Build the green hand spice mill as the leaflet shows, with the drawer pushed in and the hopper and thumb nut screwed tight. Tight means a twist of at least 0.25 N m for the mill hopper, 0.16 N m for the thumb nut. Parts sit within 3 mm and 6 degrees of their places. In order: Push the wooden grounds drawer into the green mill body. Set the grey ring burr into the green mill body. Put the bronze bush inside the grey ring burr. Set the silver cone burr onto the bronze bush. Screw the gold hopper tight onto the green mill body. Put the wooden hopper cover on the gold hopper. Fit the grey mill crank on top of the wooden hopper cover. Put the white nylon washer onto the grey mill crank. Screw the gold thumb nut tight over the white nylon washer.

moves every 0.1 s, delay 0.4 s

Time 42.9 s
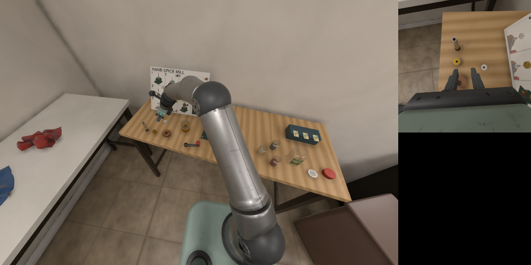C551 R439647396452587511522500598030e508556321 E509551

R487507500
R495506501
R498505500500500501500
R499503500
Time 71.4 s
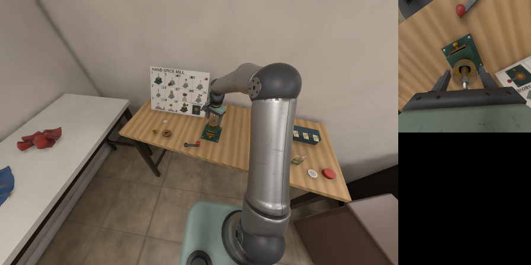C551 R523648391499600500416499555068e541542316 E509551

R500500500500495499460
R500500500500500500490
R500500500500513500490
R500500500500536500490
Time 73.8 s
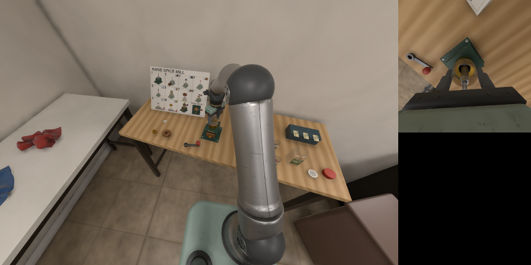C551 R523648391500600500576500565058e527542314 E509551

R496498504
R489493511501500500500
R477492515502498501500
R464494516504495503500
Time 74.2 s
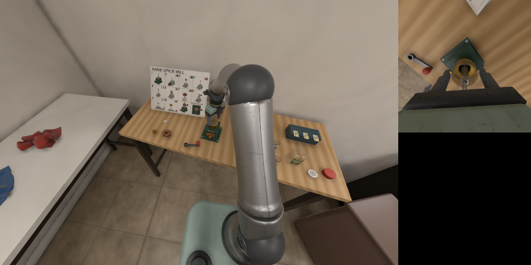C551 R523648391500600500577500564070e527542314 E509551

R455500510506492506500
R452508501508490508500
R451513494508489509500
R450515492508488510500
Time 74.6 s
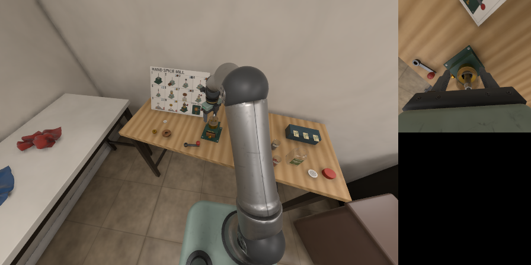C551 R516645396499600503575499566070e525543315 E509551

R450515491508488511500
R450515491508488511500e505503505
R450515490507488511500
R450515490506488511500
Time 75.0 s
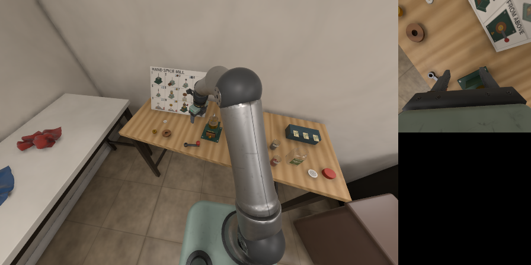C551 R494649396486598512564500577070e522544314 E509551

R450514490506488512500
R451515490505488512500
R456513491504489511500
R465511493503491509500
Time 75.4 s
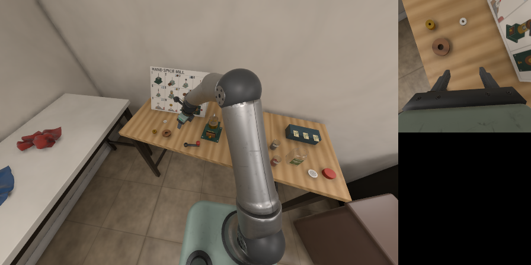C551 R472656392467593519549500587070e523545316 E509551

R476509495502495506500
R487509498501497503500
R493508499
R497506500500500501500
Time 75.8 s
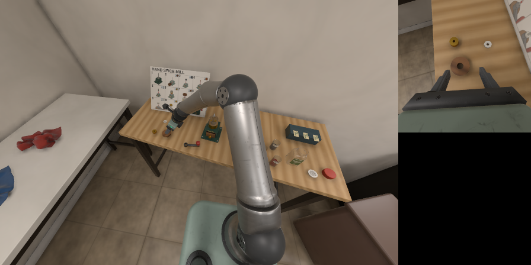C551 R452662388450584518533500594070e525552324 E509551

R498503500
R500502500
hold
hold
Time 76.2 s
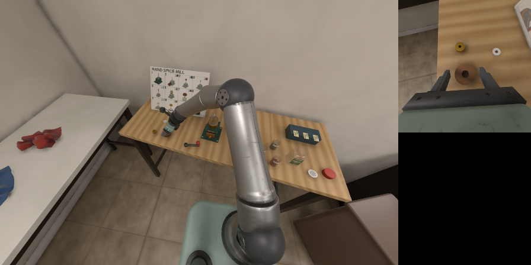C551 R446666387445582517530500596070e526557328 E509551

hold
hold
hold
R500501500
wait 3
R500505501
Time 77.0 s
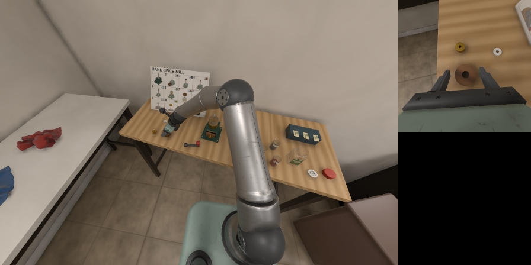C551 R446666387445582517530500595070e526558329 E509551

R500510501
R500510501
R499506500
R499504500
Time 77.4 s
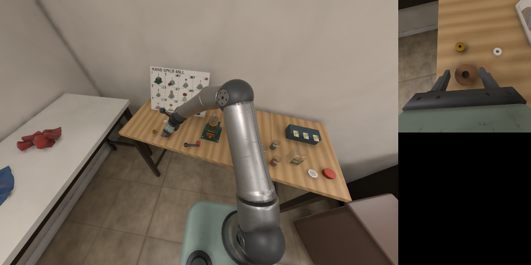C551 R446667387445582517530500595070e526558329 E509551

R500503500500499500500
hold
hold
R500500500500500500460
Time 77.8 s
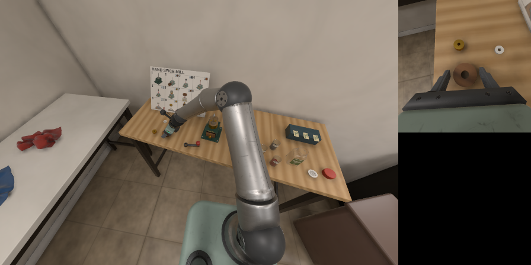C551 R446670387445582517530500595070e526561331 E509551

R500500500500500500460
R500500500500500500460
R500500500500500500490
R500500500500500500490
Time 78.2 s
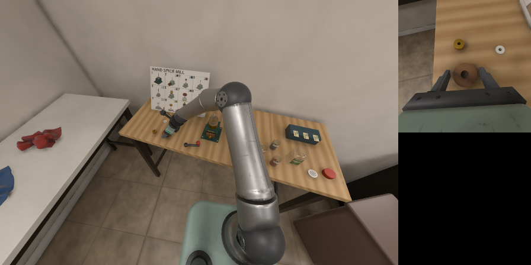C551 R446671387445582517529500596070e526562331 E509551

R500500500500500500490
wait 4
R501488500500501500500
R505475500
R518466501500502500500
R531465503500504500500e523473482
R542468503500506500500e529474481
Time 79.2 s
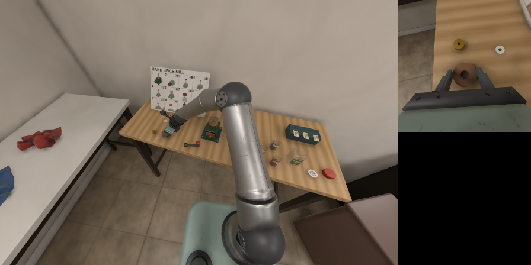C551 R446670387445582517529500596057e526562331 E509551

R547472503500507500500
R548474503500507500500
R549474504500507500500
R548474503500507500500
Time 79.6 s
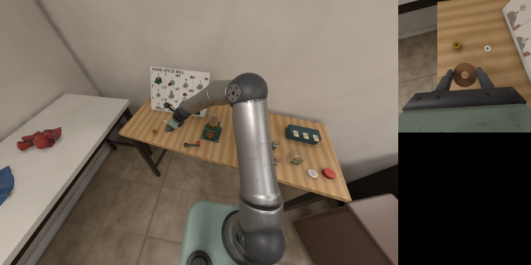C551 R455656388446582520534500594057e531552325 E509551

R549475503500507500500
R549475504499507500500
R549475504499507500500
R548474504500507500500
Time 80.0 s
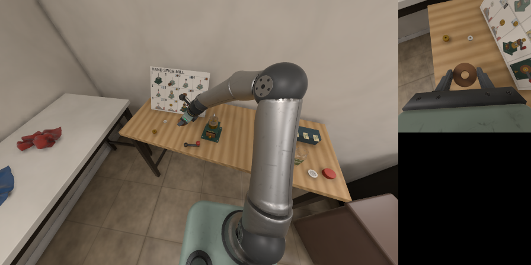C551 R477644389448581526544499590057e544541315 E509551

R548476503500507500500e514489478
R544482503500506500500
R538490503500504500500
R527497502
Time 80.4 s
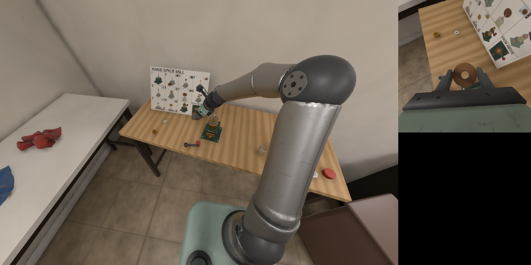C551 R496634391451582530553500585057e551534304 E509551

R518501501
R511502501
R506501501
R503501500
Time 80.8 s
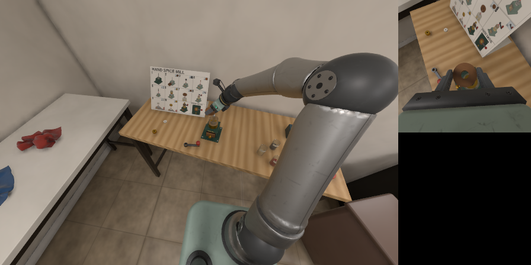C551 R517626392454581535560500580057e557530296 E509551

R502501500
hold
hold
hold
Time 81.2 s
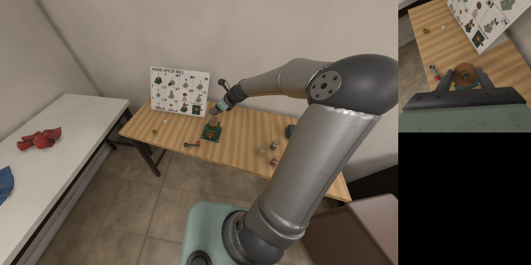C551 R521627392454581535560500580057e559530296 E509551

R500507500500501499500
R500514500
R499517500
R499517500
R500516500
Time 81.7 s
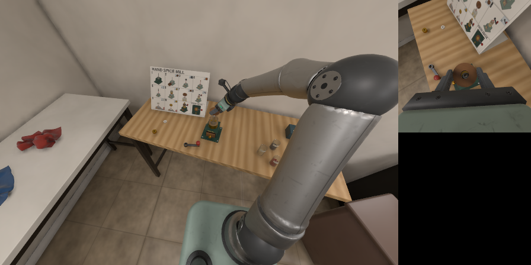C551 R522627392454581535560500580057e559531296 E509551

R500515500
R500512500
R500510500
R500507500
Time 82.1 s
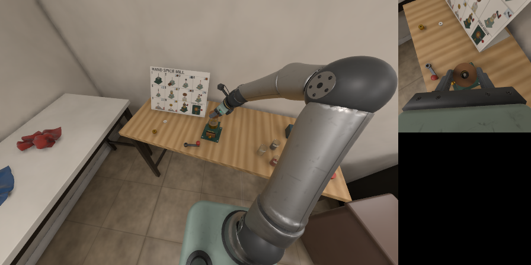C551 R521634392455582535561499579057e560533299 E509551

R500504500
R500502500
R500501500500500500512
hold
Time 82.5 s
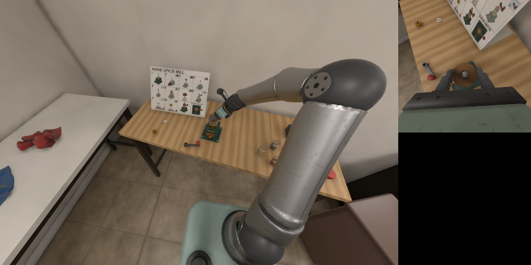C551 R521639392455582535561499579057e562535302 E509551

hold
hold
hold
hold
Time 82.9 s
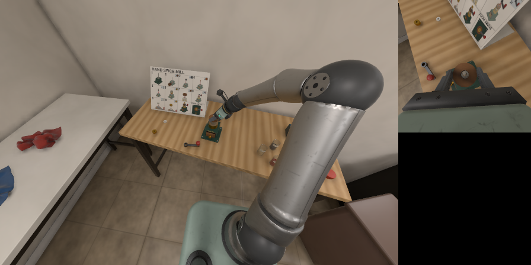C551 R521640392455582535561499580065e562535303 E509551

R500489500499499500500
R500476499499497499500
R499466495497487495500
R498464490494476490500
R499477487494467484500e490501505
R500493486495461481500
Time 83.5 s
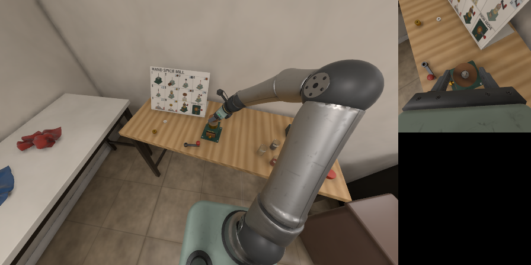C551 R521640392454582535560500580069e562535302 E509551

R501502487497458480500
R500505487500457479500
R500505488503456482500
R500505490505455486500
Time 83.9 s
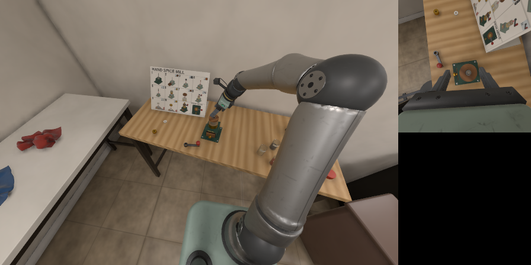C551 R521625389459590515531499595069e556532300 E509551

R500504491506454490500
R497503490506454493500
R497504490504454496500e506497494
R496504490502453498500e510499496
